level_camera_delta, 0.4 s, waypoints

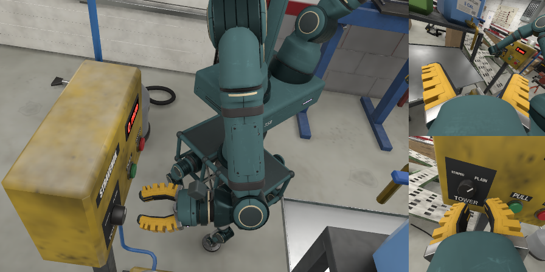R -47 539 333, -99 16 0, -5 -36 93, 28. L 606 400 609, -64 7 -77, -77 -19 62, 87. Camera 1550, 9 70 71, 99 -12 0

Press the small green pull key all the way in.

R514513540520488478472 L500500500500500500501
